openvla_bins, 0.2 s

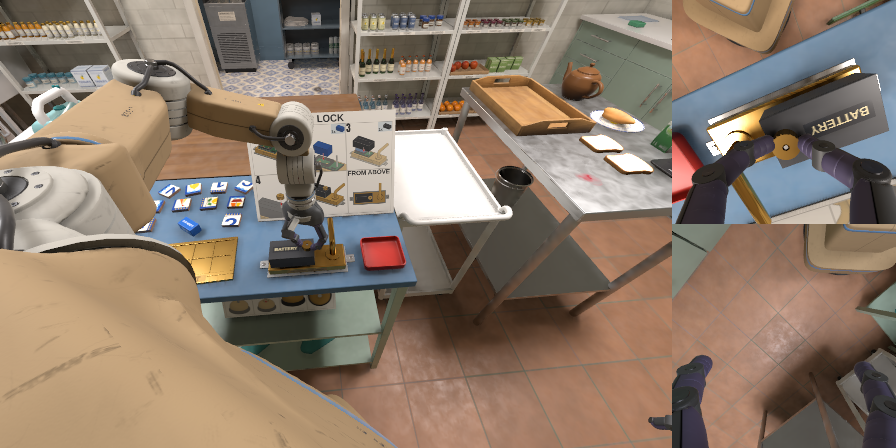R 569 351 399, 0 67 74, -74 -50 45, 126, tips 0 -74 146, 0 74 147. L -71 51 680, 0 67 74, -96 -20 18, 19, tips 0 20 144, 0 -15 146. Base. Head 42 48. Camera 1479, 0 -67 -74

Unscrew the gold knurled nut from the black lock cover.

128 128 128 128 128 128 255 128 128 128 128 128 128 128 128 128 128 71 66 8 128 128 128 128 128 128 128 128 128 128 128
